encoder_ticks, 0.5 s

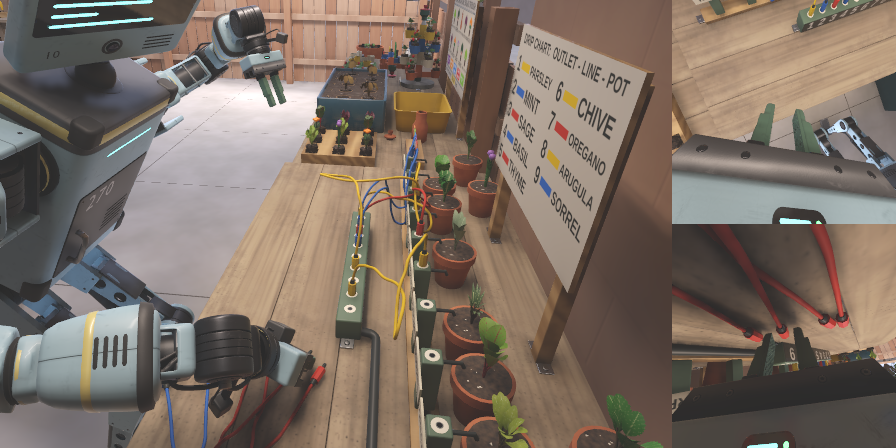R joints 102 66 -80 90 118 -50 124, 582 -316 824, 31 63 -71, -90 43 0, 27. L joints 148 84 -80 128 108 -90 15, 404 339 1065, 38 -25 -89, -55 -83 -1, 27. Torso joints 340. Base. Camera 690 -810 1370, -9 86 -50, 99 11 2
3204,2801,1136,3077,3389,1476,3461,27,3735,3005,1134,3503,3281,1025,2215,27,340,0,0,2048

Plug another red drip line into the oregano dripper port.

3211,2797,1109,3074,3398,1497,3449,27,3736,3004,1135,3502,3282,1024,2216,27,339,0,0,2048
